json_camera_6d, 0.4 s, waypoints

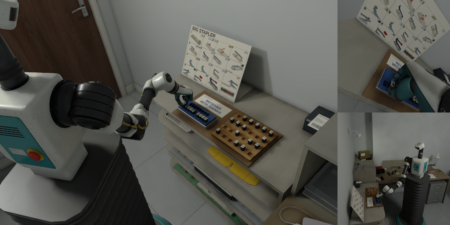R 80 -46 1378, 16 77 61, 81 -46 37, 5, tips 15 31 124, 16 59 126, 7 43 70, -10 41 62, -22 40 56. Base. Camera 965, -15 -73 -67
{"arm": {"position": [0.080, -0.046, 1.378], "rotation": [-0.566, -0.437, 0.699, 0.809, -0.460, 0.367], "gripper": 0.005, "thumb": [0.015, 0.031, 0.124], "index": [0.016, 0.059, 0.126], "middle": [0.007, 0.043, 0.070], "ring": [-0.010, 0.041, 0.062], "little": [-0.022, 0.040, 0.056]}, "base": [0.000, 0.000, 0.000]}

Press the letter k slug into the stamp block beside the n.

{"arm": {"position": [0.080, -0.043, 1.377], "rotation": [-0.576, -0.485, 0.659, 0.803, -0.485, 0.345], "gripper": 0.000, "thumb": [0.015, 0.034, 0.123], "index": [0.016, 0.055, 0.125], "middle": [0.007, 0.043, 0.070], "ring": [-0.010, 0.041, 0.062], "little": [-0.021, 0.040, 0.055]}, "base": [0.000, 0.000, 0.000]}
